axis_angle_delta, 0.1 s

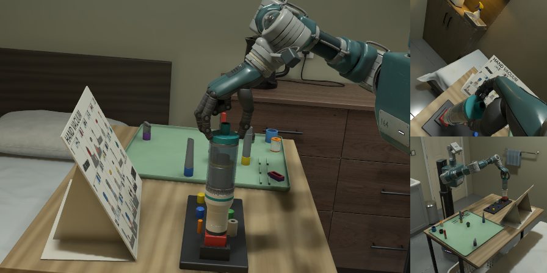R 573 167 284, 0 -2 -100, 100 -7 0, 47, tips 14 15 124, 23 77 125, 6 78 125, -11 43 56, -22 42 51. Base. Camera 880 1192 615, -24 -92 -31, -97 23 7

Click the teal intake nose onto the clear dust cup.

position: 0.0 0.0 -0.1; gripper: 3.2; thumb: 0.3 3.3 -0.9; index: -0.1 -1.6 -0.3; middle: 0.0 -1.7 -0.5; ring: 0.0 0.0 0.0; little: 0.1 -0.1 0.1
base: 0.0 0.0 0.0
